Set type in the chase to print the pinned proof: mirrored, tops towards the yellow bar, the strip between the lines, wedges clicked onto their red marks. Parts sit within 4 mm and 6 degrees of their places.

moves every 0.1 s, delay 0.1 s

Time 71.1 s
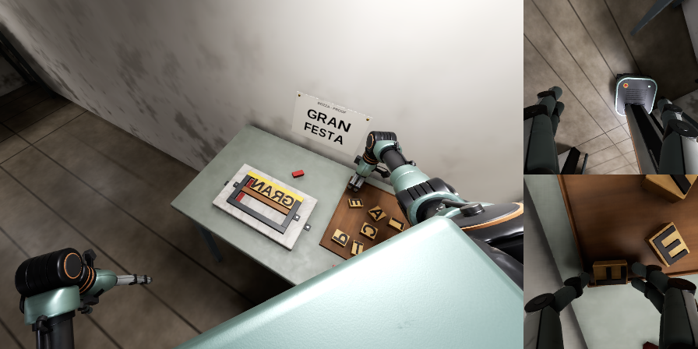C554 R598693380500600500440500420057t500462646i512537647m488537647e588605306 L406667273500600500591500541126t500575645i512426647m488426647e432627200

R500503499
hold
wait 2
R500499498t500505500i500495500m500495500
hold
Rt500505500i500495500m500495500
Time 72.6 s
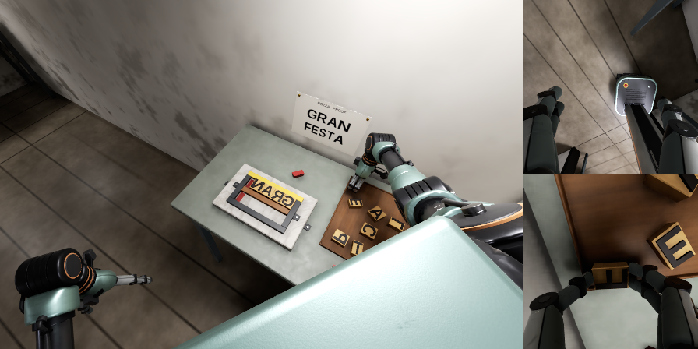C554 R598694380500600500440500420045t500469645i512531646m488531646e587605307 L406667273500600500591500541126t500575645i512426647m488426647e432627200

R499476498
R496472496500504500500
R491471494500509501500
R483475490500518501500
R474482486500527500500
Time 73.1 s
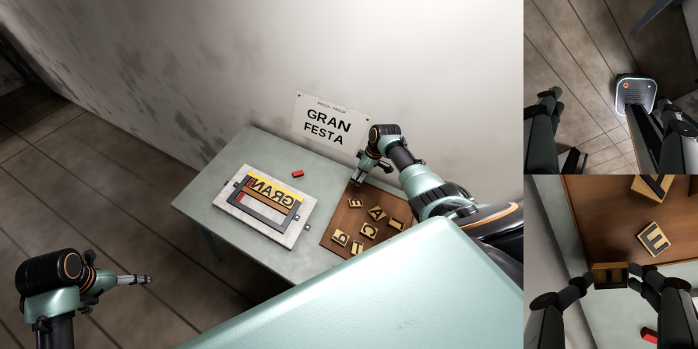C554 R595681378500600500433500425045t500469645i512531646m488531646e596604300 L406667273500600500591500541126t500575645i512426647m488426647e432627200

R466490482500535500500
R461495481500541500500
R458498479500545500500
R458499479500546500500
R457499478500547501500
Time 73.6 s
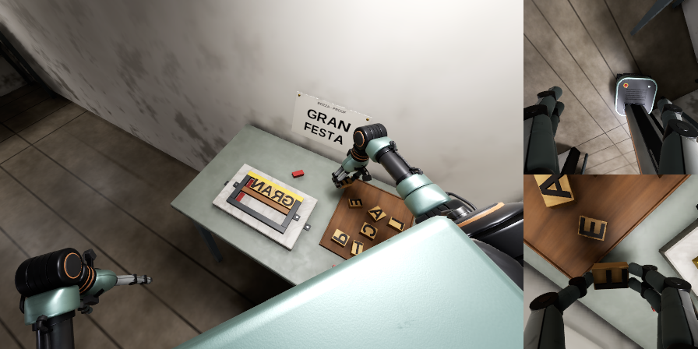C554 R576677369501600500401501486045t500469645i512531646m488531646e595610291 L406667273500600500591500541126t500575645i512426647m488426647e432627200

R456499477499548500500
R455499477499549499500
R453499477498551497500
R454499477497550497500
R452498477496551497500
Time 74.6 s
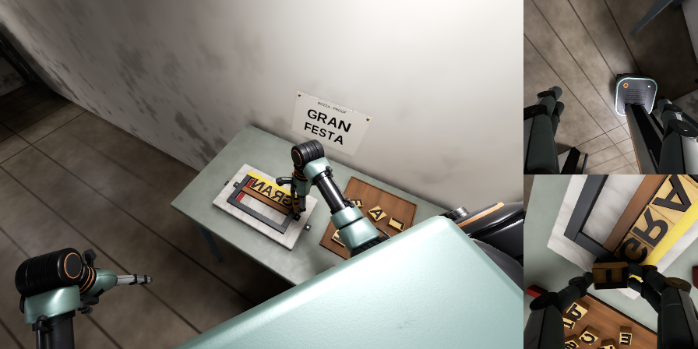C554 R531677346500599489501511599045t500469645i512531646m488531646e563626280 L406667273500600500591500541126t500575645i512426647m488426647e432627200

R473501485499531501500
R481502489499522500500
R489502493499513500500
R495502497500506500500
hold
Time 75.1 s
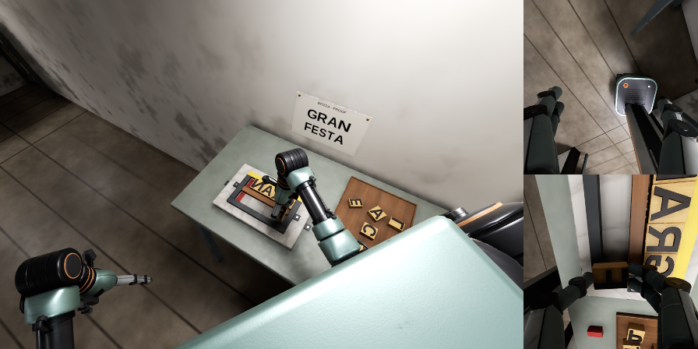C554 R517678339493599487550514585045t500469645i512531646m488531646e554628275 L406667273500600500591500541126t500575645i512426647m488426647e432627200

hold
hold
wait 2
R501500499
R502500499500501500500
hold
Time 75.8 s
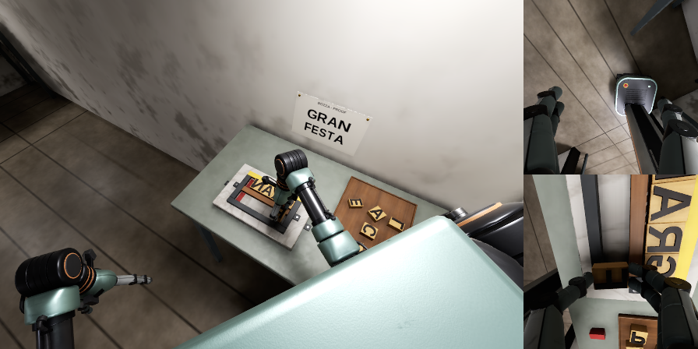C554 R517679339493599488551514585045t500469645i512531646m488531646e554628274 L406667273500600500591500541126t500575645i512426647m488426647e432627200

hold
hold
R500503500
R499507500500499499500
R498508500499499498500
R498507500499500498500
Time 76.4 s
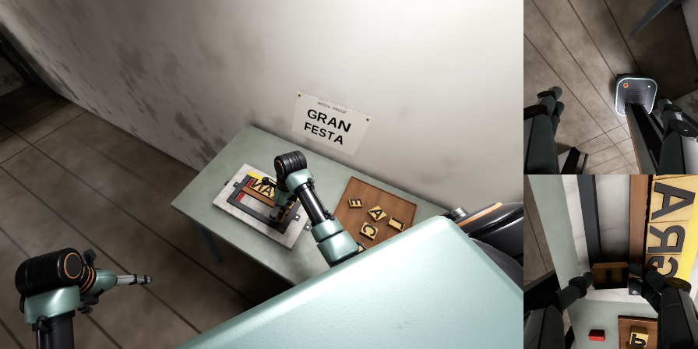C554 R516681340495599487551514585045t500469645i512531646m488531646e552627275 L406667273500600500591500541126t500575645i512426647m488426647e432627200

R499506500
R500505500500500499500
R501504500
R501502500
R503501502
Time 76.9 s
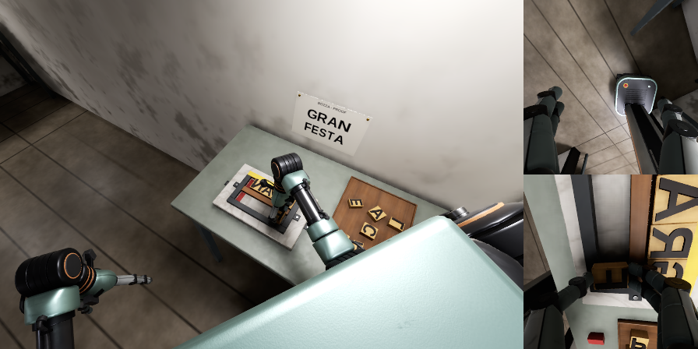C554 R516684340496599486551514585045t500469645i512531646m488531646e551627275 L406667273500600500591500541126t500575645i512426647m488426647e432627200

R505500504
R504501502503500498500
R501502498507500496500
R500503496508500495500
R500503495508500496500
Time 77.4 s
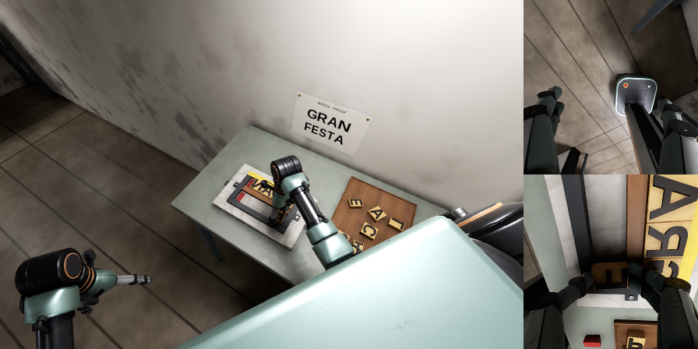C554 R517686341501600494552505585045t500469645i512531646m488531646e550628272 L406667273500600500591500541126t500575645i512426647m488426647e432627200

R501502496505500497500
R502501497
hold
R502500499
hold
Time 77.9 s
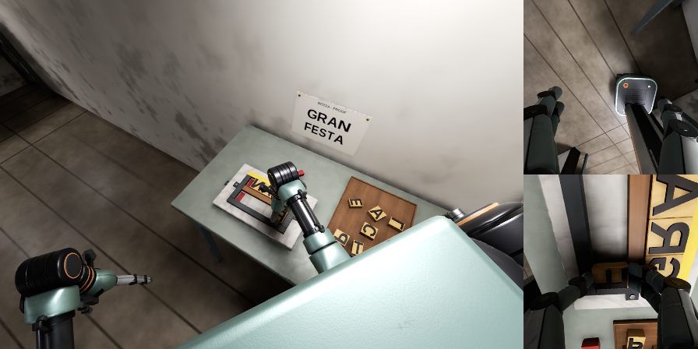C554 R518687340503600498552500585045t500469645i512531646m488531646e549628268 L406667273500600500591500541126t500575645i512426647m488426647e432627200

hold
Rt500510498i500492499m500492499
Rt500503500i500497500m500497500
Rt500499500i500501500m500501500
Rt500498500i500502500m500502500
Rt500497500i500503500m500503500
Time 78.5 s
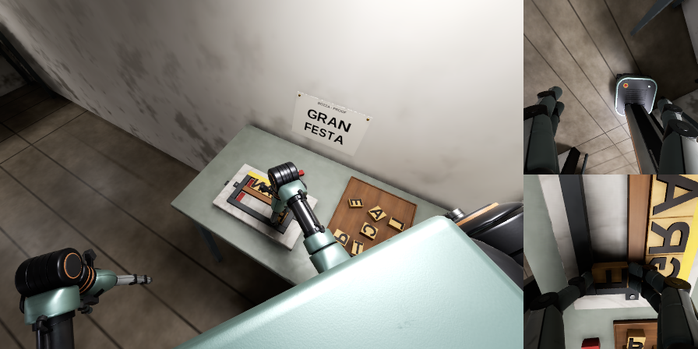C554 R518687340503600498552500585048t500467646i512532647m488532647e549628268 L406667273500600500591500541126t500575645i512426647m488426647e432627200

Rt500496500i500504500m500504500
Rt500496500
Ri500503500
hold
Rm500501500
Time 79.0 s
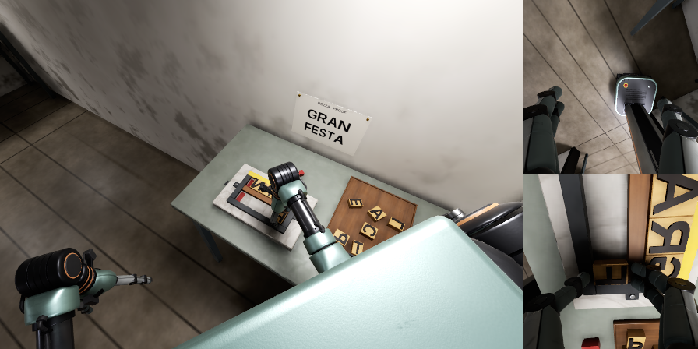C554 R518687340503600498552500585057t500462646i512536647m488536647e549628268 L406667273500600500591500541126t500575645i512426647m488426647e432627200

R500498499
R500494499
R501489499
R502484499500499500500
R505481500500497500500
R512483502500491500500
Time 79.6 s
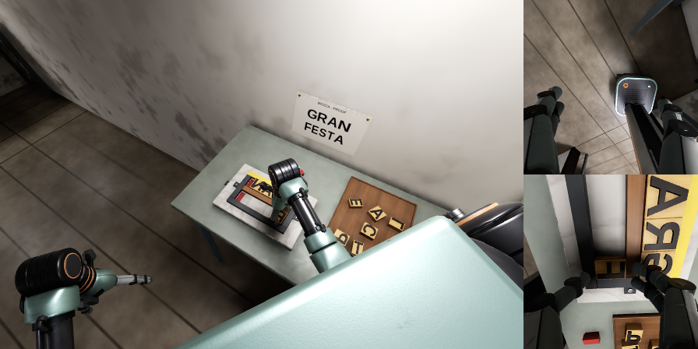C554 R519680340503600498550500586057t500462646i512537647m488536647e550628268 L406667273500600500591500541126t500575645i512426647m488426647e432627200

R521487504500483501500
R535493507500473501500
R547498510500463501500
R557500512500455501500
R564500514500450501500
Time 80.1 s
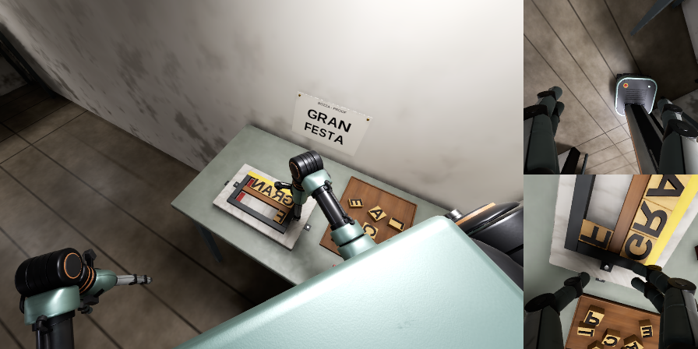C554 R539677345503600500496500600057t500462646i512537647m488536647e573626274 L406667273500600500591500541126t500575645i512426647m488426647e432627200

R565499514500448501500
R566499514500446501500
R565500514500447501500
R563501514500448500500
R559504513500451500500
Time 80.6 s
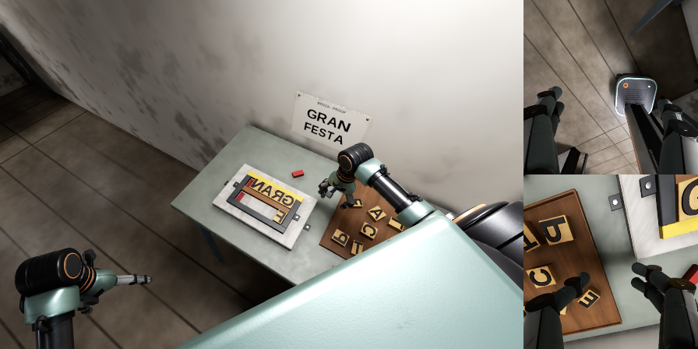C554 R572678353501600501416500555057t500462646i512537647m488536647e605607281 L406667273500600500591500541126t500575645i512426647m488426647e432627200

R553509511499457500500
R543513509499465500500
R529514506500474500500
R517512503501484500500
R508508500501492499500
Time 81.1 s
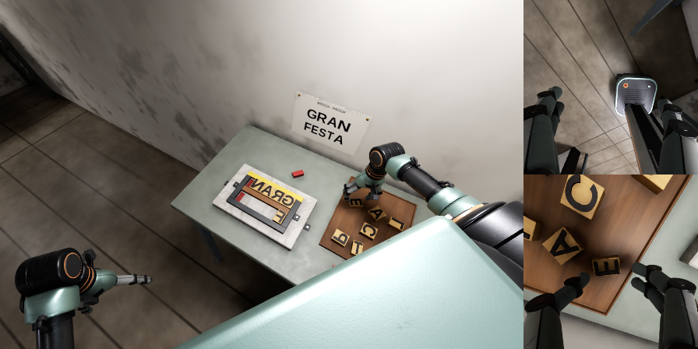C554 R592684358500600500400500502057t500462646i512537647m488536647e610601284 L406667273500600500591500541126t500575645i512426647m488426647e431627200

R502504499
hold
R499499498500500500500
hold
hold
R500504499
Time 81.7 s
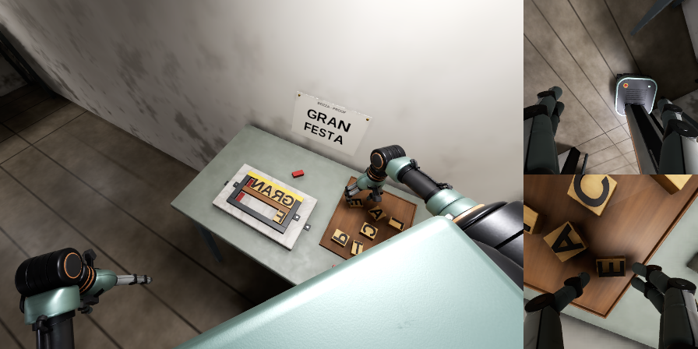C554 R593686358500600500400500498057t500462646i512537647m488536647e609602284 L406667273500600500591500541126t500575645i512426647m488426647e432627200

R500510499
R499512499
R499510499500500500500
R499509498
R500508498
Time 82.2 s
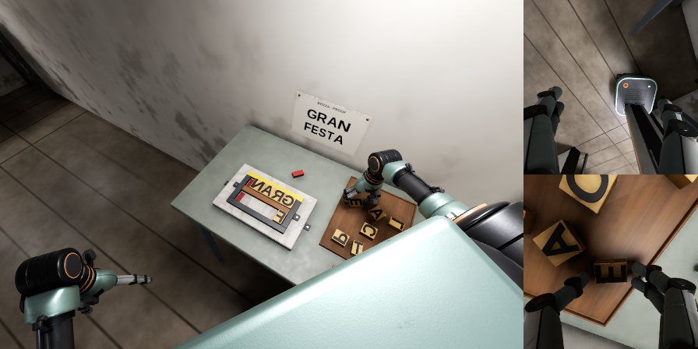C554 R593692358500600500400500498057t500462646i512537647m488536647e605605284 L406667273500600500591500541126t500575645i512426647m488426647e432627200

R500506499
R499504499
hold
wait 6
Rt500505500i500495500m500495500
hold
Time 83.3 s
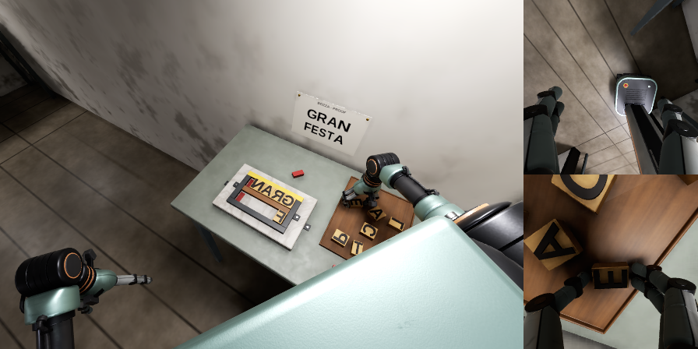C554 R593694358500600500400500498056t500463646i512536647m488536647e604607284 L406667273500600500591500541126t500575645i512426647m488426647e432627200

Rt500505500i500495500m500495500
Rt500501500i500499500m500499500
Rt500505499i500497499m500497499
Rt500510498i500493499m500493499
Rt500514497i500490498m500490498
Rm500490498
R500496499t500514497i500489498m500489498
R500491499
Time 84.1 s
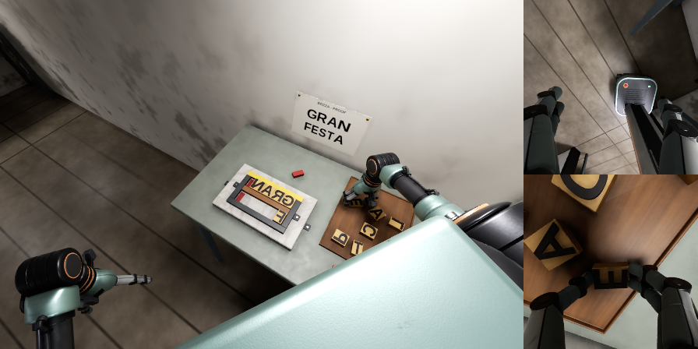C554 R593694358500600500400500498045t500469645i512531646m488531646e604606284 L406667273500600500591500541126t500575645i512426647m488426647e432627200

R499484498
R498476498500501500500
R495472499500503500500
R488471500500507500500
R478475499500514500500
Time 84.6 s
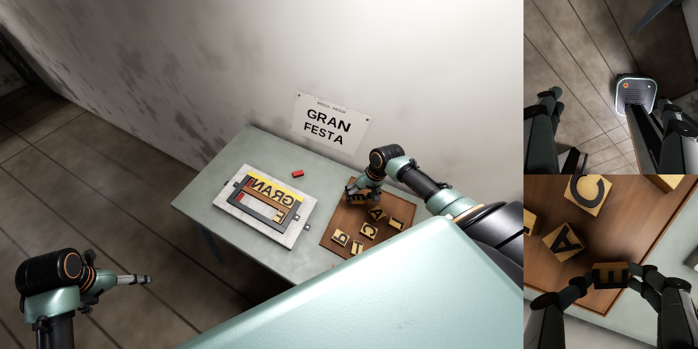C554 R591682358500600500400500503045t500469645i512531646m488531646e610600284 L406667273500600500591500541126t500575645i512426647m488426647e432627200

R466481500500521500500
R455489501500528500500
R445495502500535500500
R439498502500539500500
R437499502499540499500
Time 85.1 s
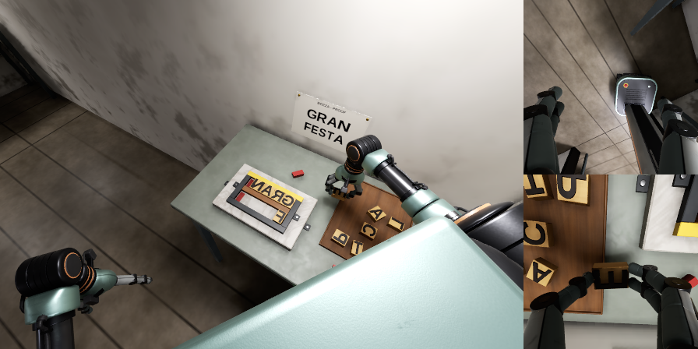C554 R566677359500600500416500555045t500469645i512531646m488531646e596612285 L406667273500600500591500541126t500575645i512426647m488426647e432627200

R436499502498540498500
R436499503497540498500
R435499503495541498500
R437498503494541498500
R439498502494539498500
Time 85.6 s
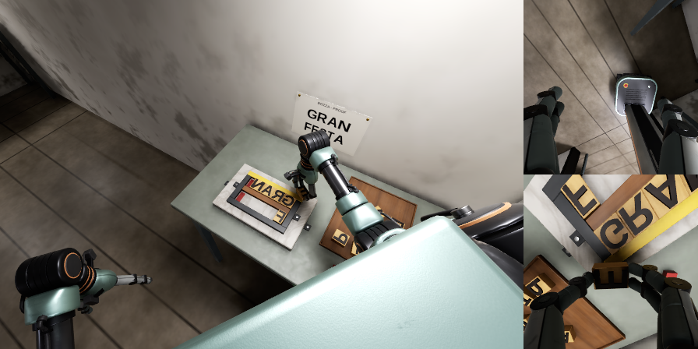C554 R532677360501600492476509597045t500469645i512531646m488531646e561622291 L406667273500600500591500541126t500575645i512426647m488426647e432627200

R445499502495536499500
R454500501497530500500
R466501501499523500500
R478502500500516501500
R489503500500508501500
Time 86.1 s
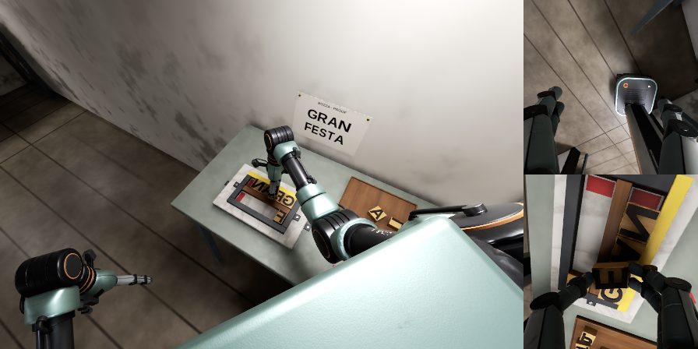C554 R510678361497599487525514596045t500469645i512531646m488531646e543620295 L406667272500600500591500541126t500575645i512426647m488426647e432627200

R496502499500503500500
hold
hold
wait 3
R502500499
hold
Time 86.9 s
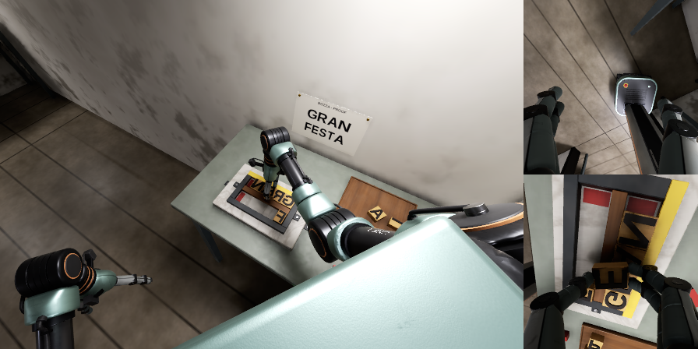C554 R508679361496599487528514595045t500469645i512531646m488531646e542619296 L406667273500600500591500541126t500575645i512426647m488426647e432627200

hold
hold
B500503497
B500514487
B500529472
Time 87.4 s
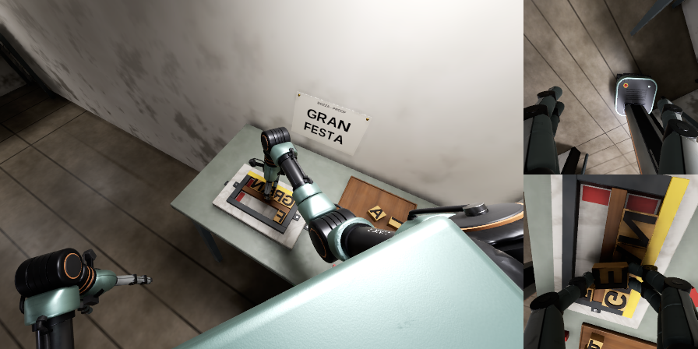C554 R508679361496599486528514595045t500469645i512531646m488531646e542620296 L406666272500600500591500541126t500575645i512426647m488426647e432627199

B500543458
B501553449
R495497497 B501558446
B501555447
B501547454
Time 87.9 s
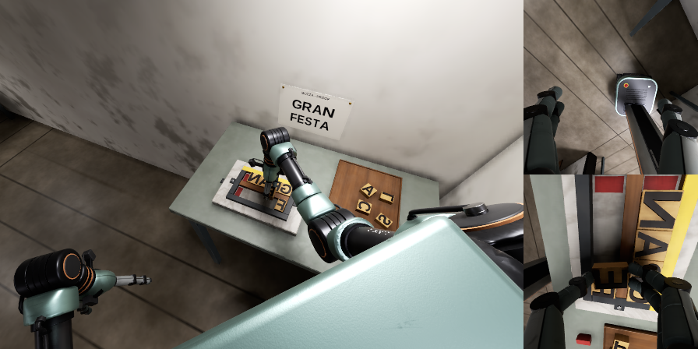C554 R509678362497599487528514595045t500469645i512531646m488531646e544619297 L406667273500600500591500541126t500575645i512426647m488426647e433627201

B501535465
B500519481
hold
hold
hold
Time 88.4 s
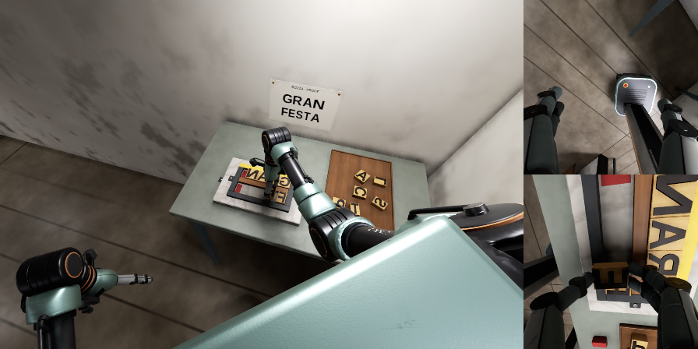C554 R509679361496599487528514595045t500469645i512531646m488531646e543619296 L407667273500600500591500541126t500575645i512426647m488426647e433627200

hold
hold
hold
hold
hold
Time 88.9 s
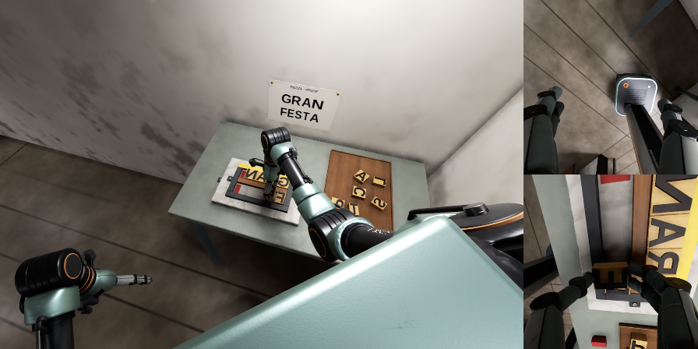C554 R509679361497599487528514595045t500469645i512531646m488531646e543619296 L406667273500600500591500541126t500575645i512426647m488426647e433627200

hold
R502504500
R501509500
R500510499
R500509499
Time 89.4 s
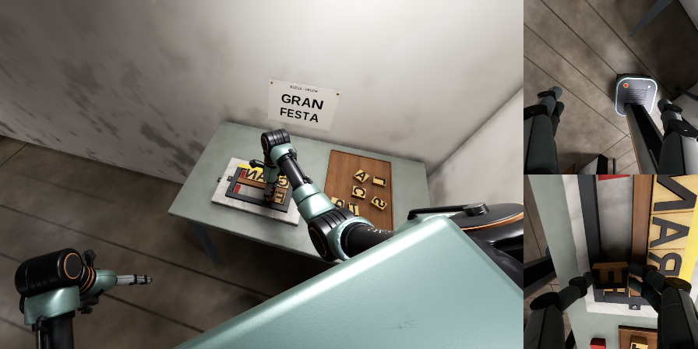C554 R509682361496599487528514595045t500469645i512531646m488531646e542619296 L406667273500600500591500541126t500575645i512426647m488426647e432627200

R500506499
R501504500
R503502503
R504500505501500500500
R503501503504500499500
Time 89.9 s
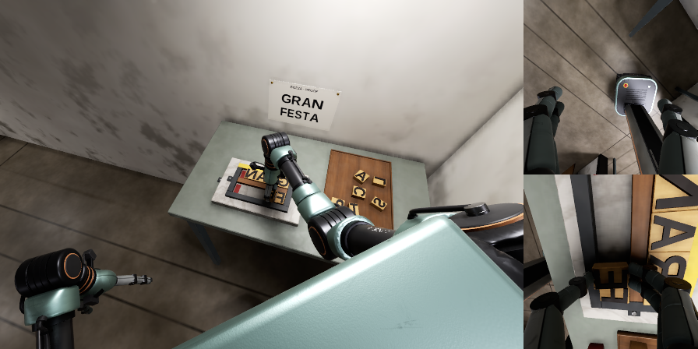C554 R509684363496599487528513595045t500469645i512531646m488531646e542619297 L406667273500600500591500541126t500575645i512426647m488426647e432627200

R501503499507500498500
R501503496509500498500
R501503495509500497500
R502502496
R502501497
